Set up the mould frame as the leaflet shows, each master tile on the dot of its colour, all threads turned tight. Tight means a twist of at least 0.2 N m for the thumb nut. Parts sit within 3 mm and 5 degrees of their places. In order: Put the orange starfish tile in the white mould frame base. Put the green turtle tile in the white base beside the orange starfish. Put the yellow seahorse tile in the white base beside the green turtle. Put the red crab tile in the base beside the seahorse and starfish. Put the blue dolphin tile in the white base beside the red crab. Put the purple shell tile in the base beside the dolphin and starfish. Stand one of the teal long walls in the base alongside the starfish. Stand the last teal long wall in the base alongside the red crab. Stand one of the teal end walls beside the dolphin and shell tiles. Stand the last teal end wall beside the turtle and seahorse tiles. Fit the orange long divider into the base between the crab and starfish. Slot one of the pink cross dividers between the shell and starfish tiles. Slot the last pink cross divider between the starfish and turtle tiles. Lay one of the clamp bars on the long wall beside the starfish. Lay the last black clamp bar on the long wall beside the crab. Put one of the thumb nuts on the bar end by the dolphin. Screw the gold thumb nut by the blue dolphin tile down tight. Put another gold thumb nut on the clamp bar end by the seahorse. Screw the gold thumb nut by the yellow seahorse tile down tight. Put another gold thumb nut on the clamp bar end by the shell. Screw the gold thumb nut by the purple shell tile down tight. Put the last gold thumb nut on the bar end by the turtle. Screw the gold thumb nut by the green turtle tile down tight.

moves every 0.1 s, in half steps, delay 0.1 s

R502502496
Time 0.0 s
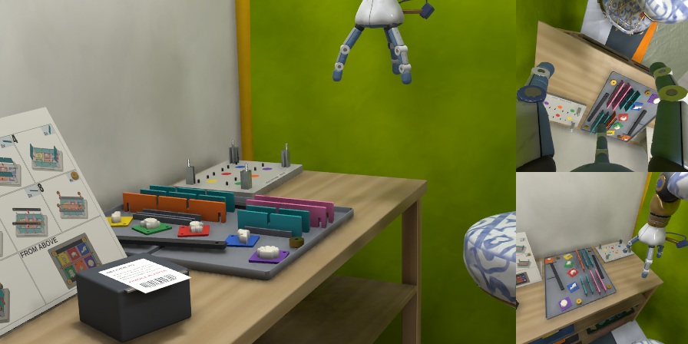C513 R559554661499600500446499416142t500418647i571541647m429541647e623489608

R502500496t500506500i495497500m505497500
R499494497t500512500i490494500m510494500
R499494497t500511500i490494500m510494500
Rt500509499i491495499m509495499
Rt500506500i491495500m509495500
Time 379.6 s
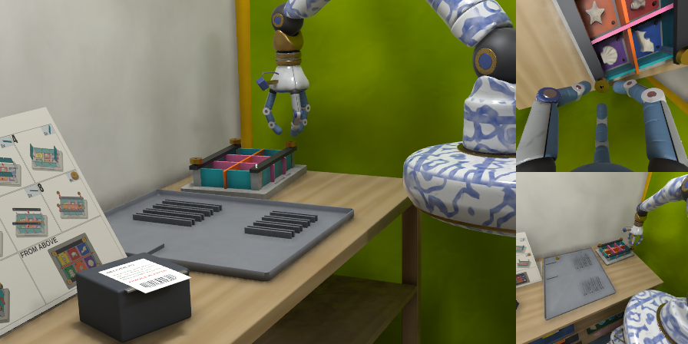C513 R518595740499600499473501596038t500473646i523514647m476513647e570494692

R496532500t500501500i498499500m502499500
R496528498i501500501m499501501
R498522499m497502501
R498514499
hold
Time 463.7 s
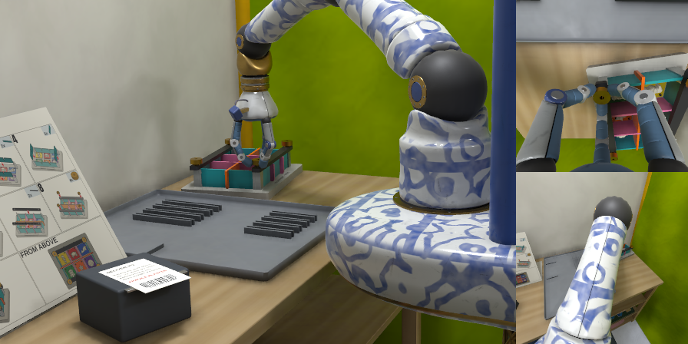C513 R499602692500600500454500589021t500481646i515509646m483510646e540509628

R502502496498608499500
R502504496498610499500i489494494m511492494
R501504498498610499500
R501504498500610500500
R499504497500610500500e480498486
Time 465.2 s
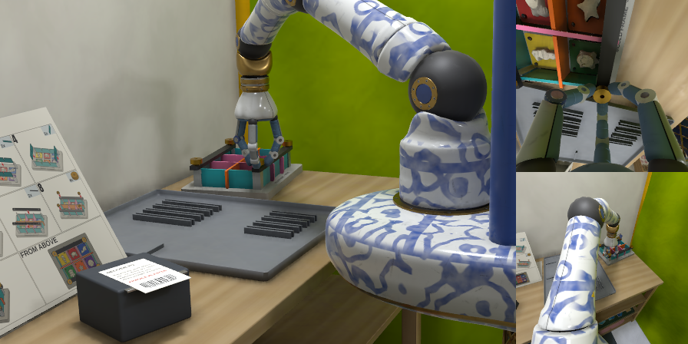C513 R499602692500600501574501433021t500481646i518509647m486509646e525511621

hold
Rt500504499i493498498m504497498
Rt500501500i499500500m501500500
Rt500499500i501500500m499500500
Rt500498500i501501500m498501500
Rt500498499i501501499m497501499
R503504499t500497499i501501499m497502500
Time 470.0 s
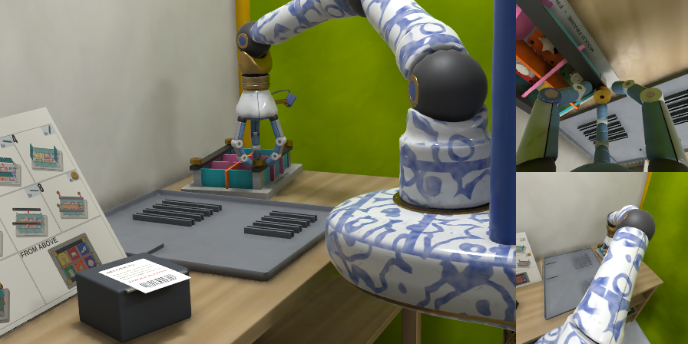C513 R499602692500600500511500401034t500475646i522512646m478513646e554515636

Rt500505500i496498500m503498500
R504502502t500505500i496498500m503498500
Ri496498500m503498500
Rt500499500i496498500m499500500
Rt500502499i498499499m502498499
Rt500506498i494497497m507496497
Rt500507497i493496496m509495496
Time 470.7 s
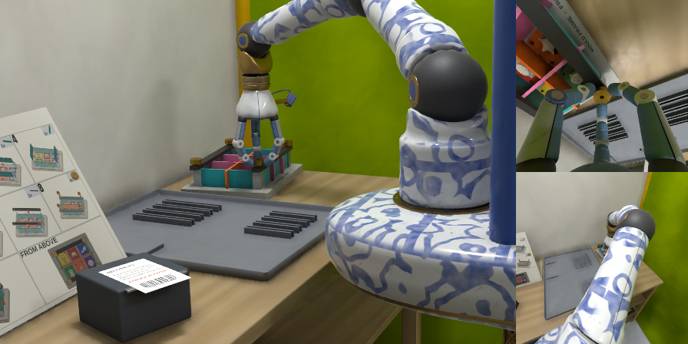C513 R499602692500600500510500401024t500481647i516509647m481511646e554515636

R502502501500506500500
R502502501500544500500
R502502501500584500500
R502502501499606502500t500506498
R502502501497610501500i491497496m508493496
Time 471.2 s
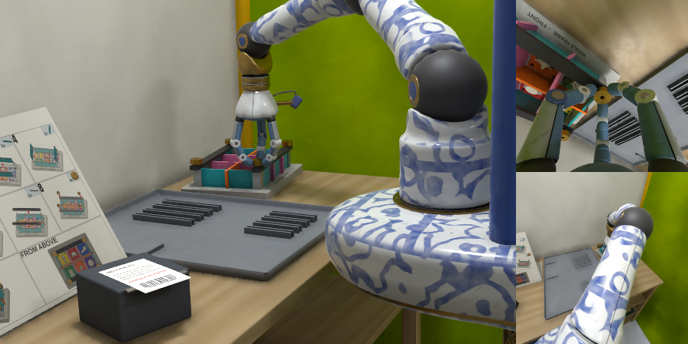C513 R499602692500600500471500404022t500482646i517508646m482511646e552514635

R502502501498610499500t500507497i489496495m509493496
R501502503498610499500t500508497i488496495
R501502503500610500500m509493496
R501502503500610500500
R501502503500610500500i488497495
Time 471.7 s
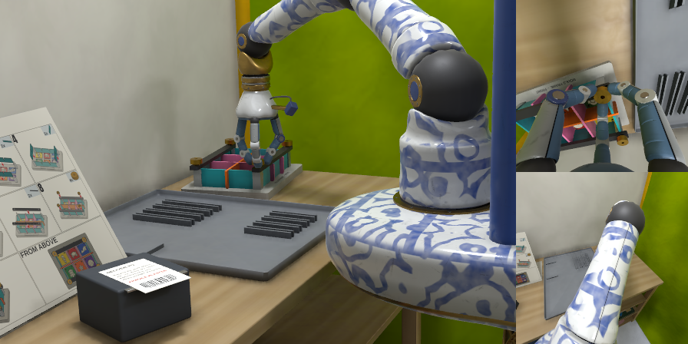C513 R499602692500600500404500472022t500483646i517508646m483511646e548511633

R501502503500610500500
R501502503500610500500
R501502503500610500500
R501504503500610500500e481496489
R501504503498610499500
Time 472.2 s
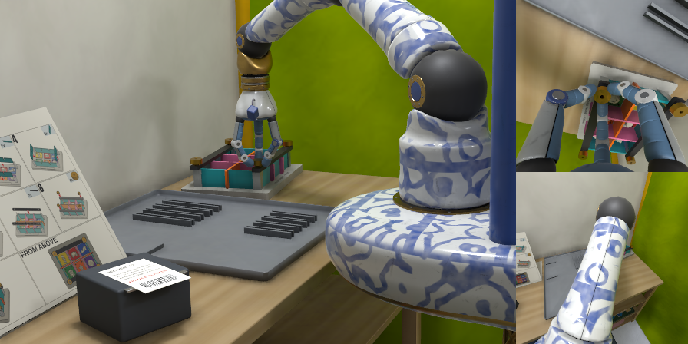C513 R499602691500600500423500564022t500482647i517508646m483511646e542509629

R503504503497610501500
R503504503500610500500t500508496i487498495m508493496
R503504503500610500500
R503504503500610500500
R504504502498610499500
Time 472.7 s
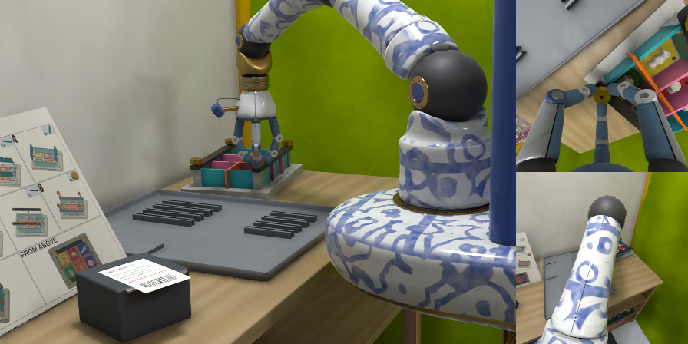C513 R499602692499600500512500599022t500482646i516509646m482510646e538509627

R504504502498610499500
R504504502498610499500
R504504500498610499500
R504504500499610497500
R504504500499610497500
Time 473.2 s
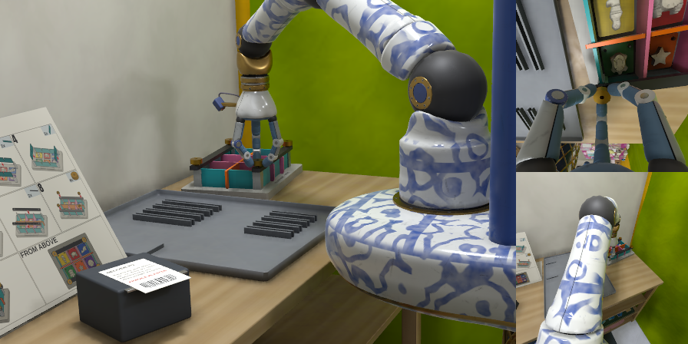C513 R499602692499600500590501544022t500482646i516509646m482510646e532509625

R504504500498610499500
R503504499500610500500
R503504499499610497500
R503504499499602497500
R503506499498566499500
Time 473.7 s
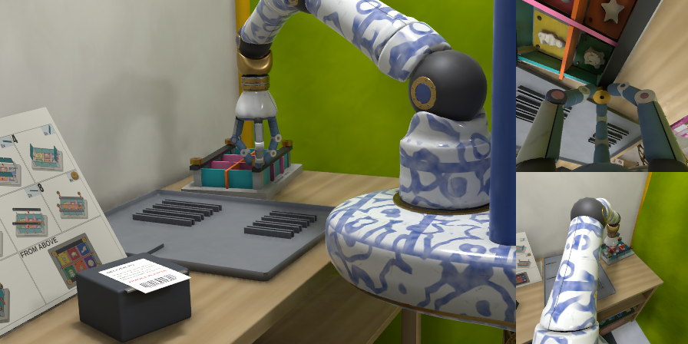C513 R499602693500600500586500450022t500482646i516509646m482510646e527511622

hold
R503504499500504500500
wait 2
Rt500506498i492497497m508496497
Rt500502499i497499499m503498499
Rt500499500i500501500m499500500
Rt500499500i501501500m499500500
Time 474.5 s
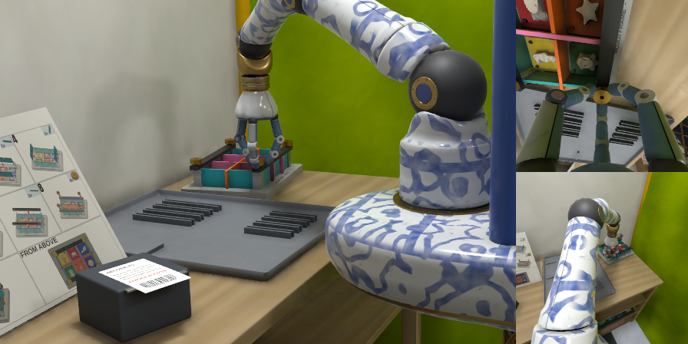C513 R499602692500600501574501433023t500481646i517509646m482510646e525511621

Rt500498500i501501500m498501500
Rt500498500i502502500m498501500
Rt500495500i504503500m496502500
Ri504503500m498502500
R502502501
hold
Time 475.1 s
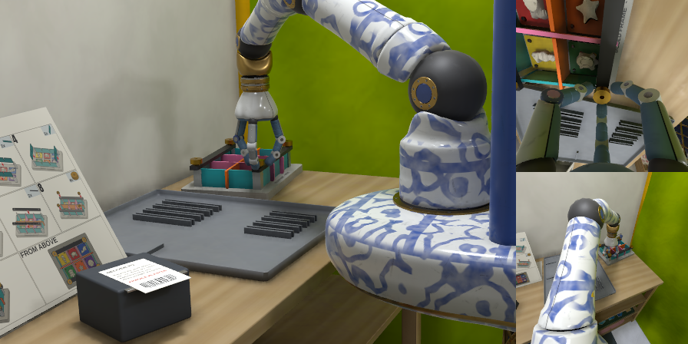C513 R499602692500600500575500433033t500476647i521512647m478512646e525511621

R502502501500494500500t500499500
R502502501499456502500m499500500
R502500501499416502500
R504500502502394501500
R502502501502390501500e519488507
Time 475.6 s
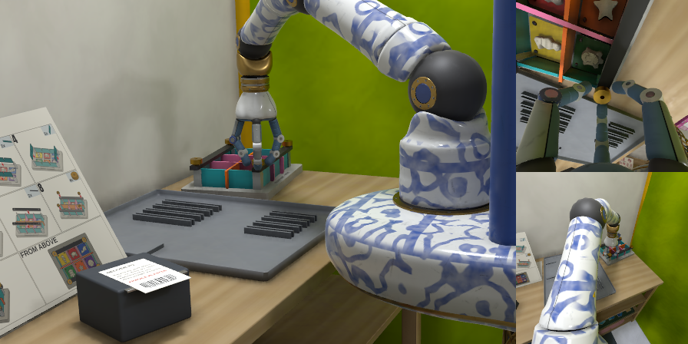C513 R499602692500600500591500458035t500474647i522513647m478513646e527511622

R504502502501390503500
R503500503499392502500
R502500501499390502500
R502502501502390501500
R504502502502388501500
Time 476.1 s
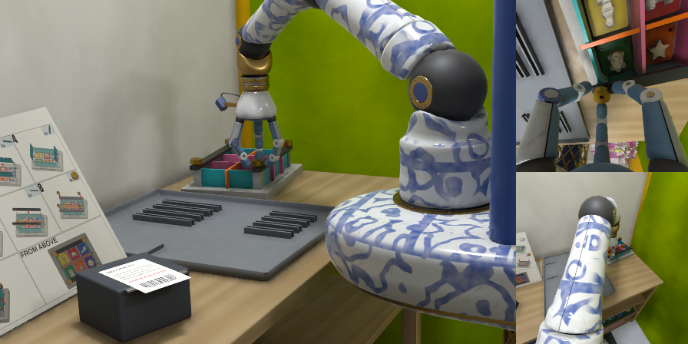C513 R499602692500600500585500553036t500474647i522513646m477513647e532509625

R502500501499390502500
R502500501499390502500
R504502502501390503500
R504502502502392501500
R504500502500390500500
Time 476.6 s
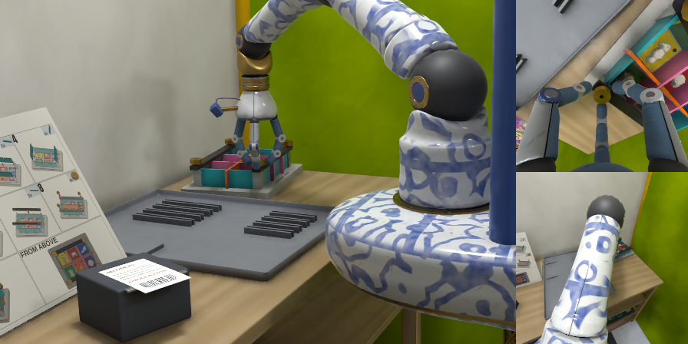C513 R499602692499600500502500600036t500474647i522513646m477513647e537509627

R502502501500390500500
R502502501500388500500
R504502502500390500500e520504509
R502500501499390502500
R504500502501392503500
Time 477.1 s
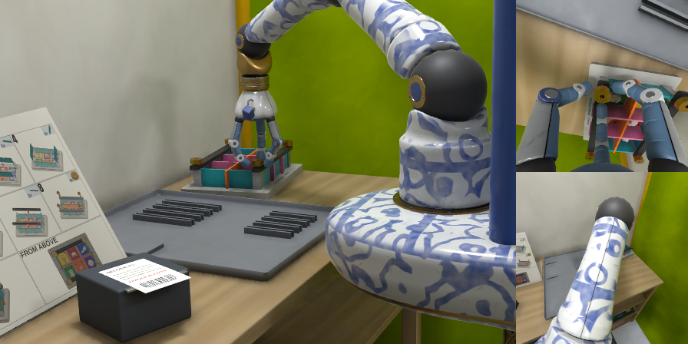C513 R499602692500600500417500556036t500474647i522513646m477513647e542510630

R502500501502390501500
R504502502502390501500
R504502502500390500500
R504502502500392500500
R502502501500392500500
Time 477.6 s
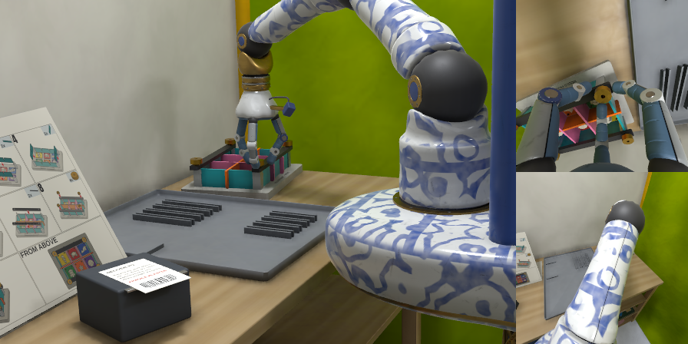C513 R499602692500600500408500461036t500474647i522513646m477513647e548511633

R502502501500390500500
R502502501502390501500
R504502502502390501500
R504500502500398500500e516512509
R504500502500432500500
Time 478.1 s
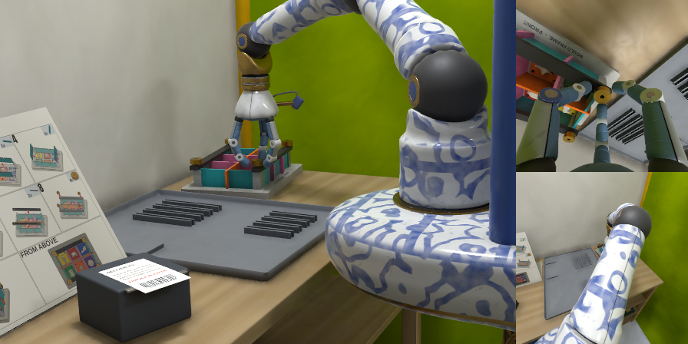C513 R499602692500600500481500402036t500474647i522513646m477513647e552513635

hold
R502502501
hold
Rt500503500i498499500m502499500
R502502501t500505500i496497500m504498500
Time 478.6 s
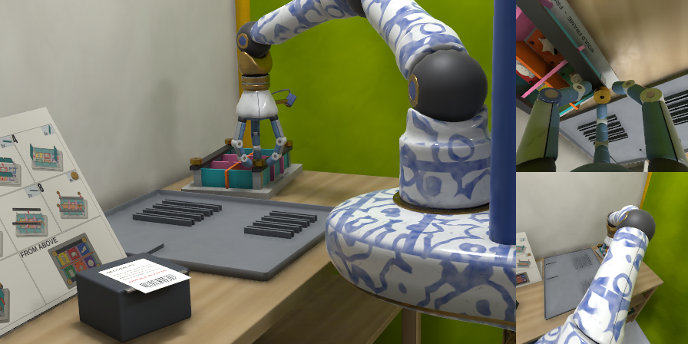C513 R499602692500600500511500401036t500474647i522513646m477513647e554515636

Rt500505500m504498500
Rt500505500i496497500m504498500
Rt500505500i496498500m504498500
Rt500505500i496498500m501500500
Rt500500499i495498500
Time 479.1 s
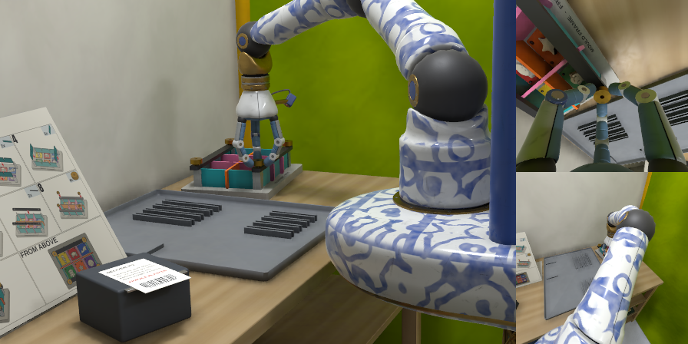C513 R499602692500600500510500401023t500482647i517510647m481511647e554515636

Rt500503498i496498498m505497498
Rt500506497i493496496m510494496
Ri493496496
R502502501500506500500
R502502501500544500500
R502502501500584500500m508495496
R502502501499606502500t500506498i492496496
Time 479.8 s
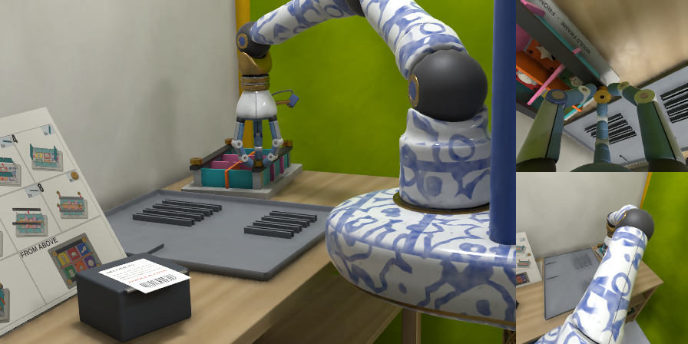C513 R499602692500600500490500400022t500482646i516509647m483511647e553515636

R502502501499610502500t500507497i490496495m509493495
R502502501498610499500t500508497i489495495m509493495
R502502501498610499500m510492495
R501502503500610500500i488495494
R501500503500610500500
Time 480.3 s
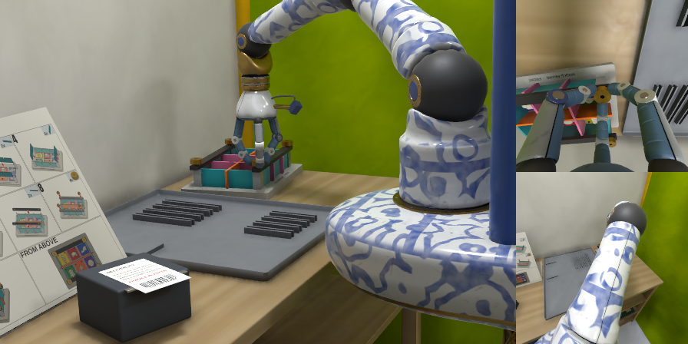C513 R499602692500600500412500453021t500482646i517508646m483510646e549512633

R501502503500610500500t500508496m509492495
R501502503499610502500
R503502503499610502500
R503502503498610499500
R503502503498610499500
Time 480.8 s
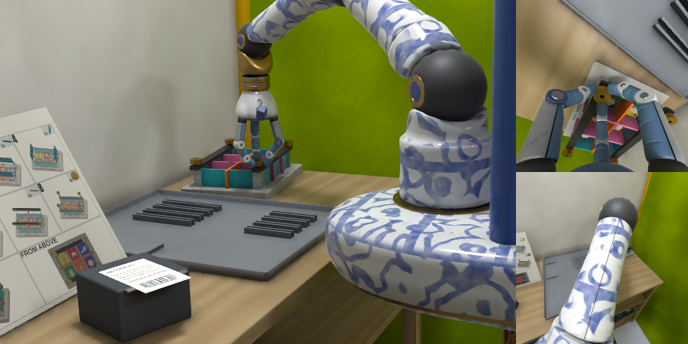C513 R499602692499600500412499548021t500482646i517508646m484509646e544509630

R503502503500612500500e481494489
R504502502500610500500i488497495
R504502502498610499500
R504502502498610499500
R504502502500610500500
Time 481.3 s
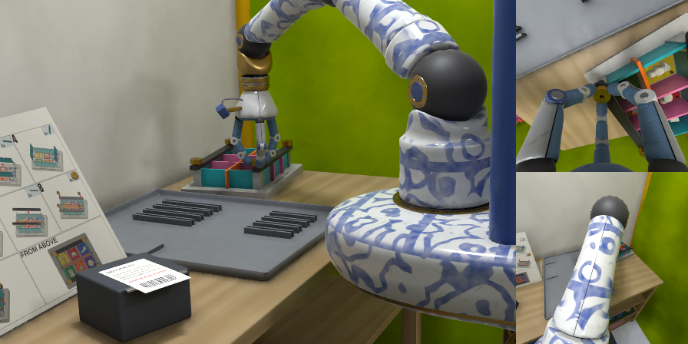C513 R499602692500600500492500600021t500482646i516508646m483509646e539509628

R504502502500610500500
R504502502498610499500
R504502502498610499500
R504502502499610497500
R504502500499612497500
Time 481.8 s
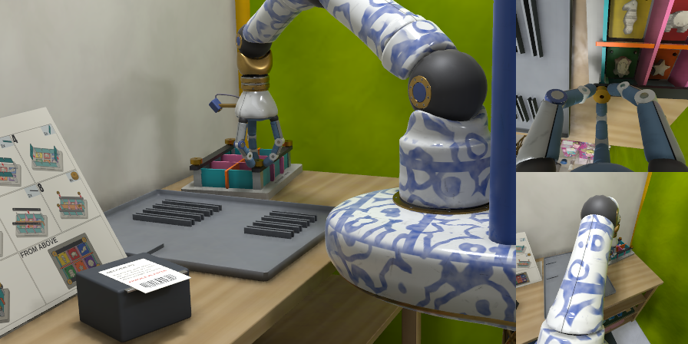C513 R499602692499600500579501561021t500482646i516508646m483509646e533509625

R503502499500610500500
R503502499500610500500
R503502499498610499500
R503504499498612499500
R503504499499604497500
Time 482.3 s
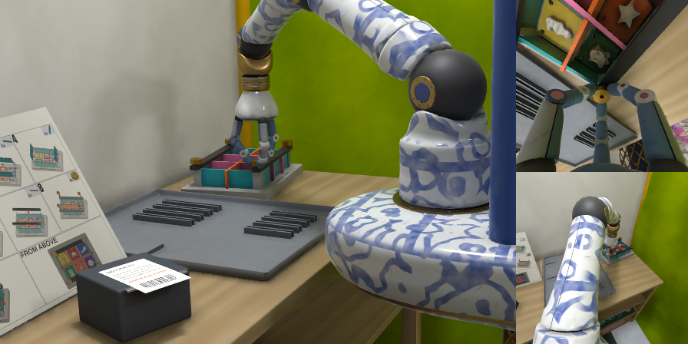C513 R499602692499600500594501467021t500482646i516509646m483509646e528510622

R503502499498566499500
R502502501500526500500
R503502499500504500500i489495495m509493496
Rt500508497i491496496m507494496
Rt500505498i495498498m504497498
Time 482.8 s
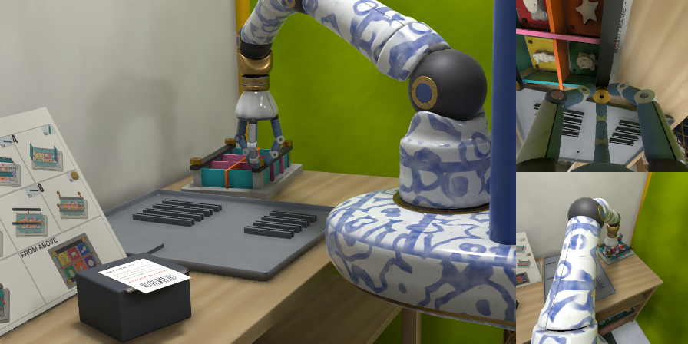C513 R499602692500600500574501433021t500482646i516508646m483509646e525511621

Rt500502499i498499499m502499499
Rt500499500i500501500m500501500
Ri501501500m499501500
Rt500498500i501501500m498501500
Rt500498500i502502500m498501500
Rt500495500i504503500m496502500
Ri504503500m497502500
R501502503m498502500
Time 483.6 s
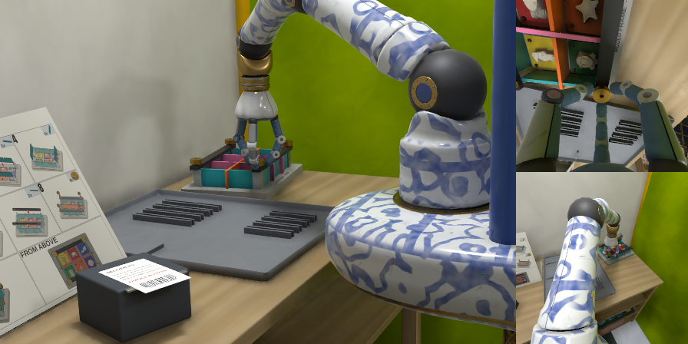C513 R499602692500600500574500433031t500476647i520511646m479511646e525511621

hold
R502502501500492500500
R504502502500456500500
R504502502499416502500
R504502502501394503500e521488507
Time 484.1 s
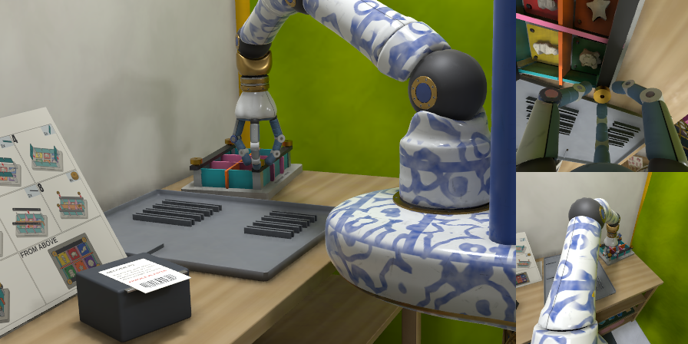C513 R499602692500600500587500450035t500474647i522513647m478513647e526511621

R502500501501390503500
R502500501502390501500
R502502501502390501500
R502502501499390502500
R504500502499390502500
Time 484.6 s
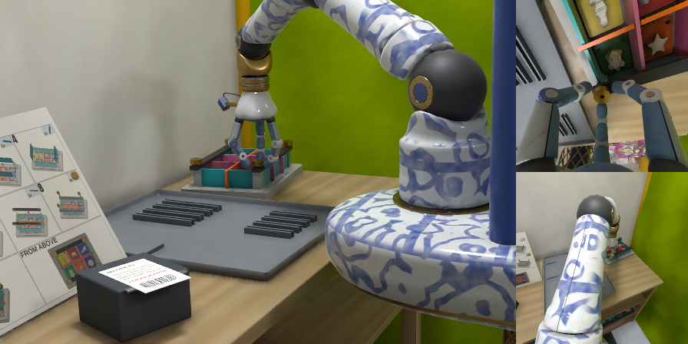C513 R499602692500600500589500545035t500474647i522513646m478513647e531509624

R504502502502390501500
R502502501502390501500
R502500501500390500500
R504500502499390502500
R504502502499390502500
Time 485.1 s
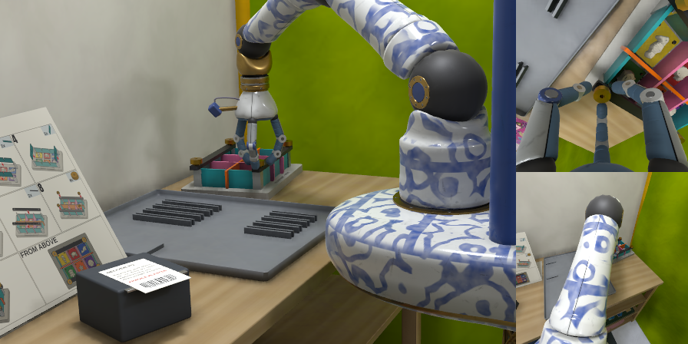C513 R499602692500600500512500599035t500474647i522513646m478513647e536509626

R504502502502390501500
R501502503502390501500e520502509
R502500501500390500500
R504502502500390500500
R504502502500390500500
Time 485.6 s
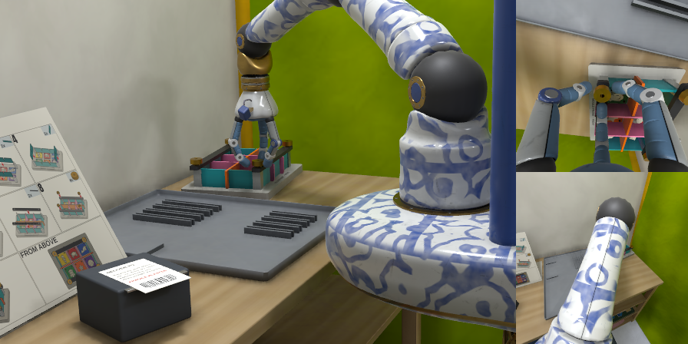C513 R499602692500600500423500564035t500474647i522513646m478513647e542509629

R504502502500390500500
R504500502500390500500
R502502501499390502500
R502502501499390502500
R504502502502392501500
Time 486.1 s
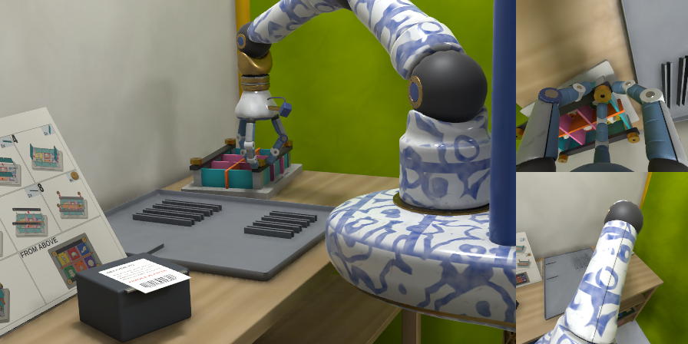C513 R499602692500600500404500471035t500474647i522513646m478513647e547511632

R502502501502390501500
R504502502500390500500
R504502502500388500500e516510509
R504502502502390501500
R502500501502396501500
